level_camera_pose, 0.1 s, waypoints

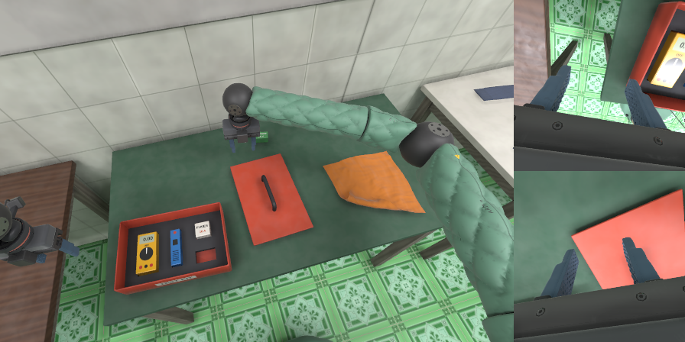R -64 690 546, -1 100 -1, 99 1 12, 57. L -509 631 173, 0 100 0, 98 0 20, 69. Base. Camera 801, -2 84 55, 100 3 0
R484672387499600499599501512057 L373658293500600500598500520069 B500500500

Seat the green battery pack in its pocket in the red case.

R497672412499600500599501512057 L373658293500600500598500521069
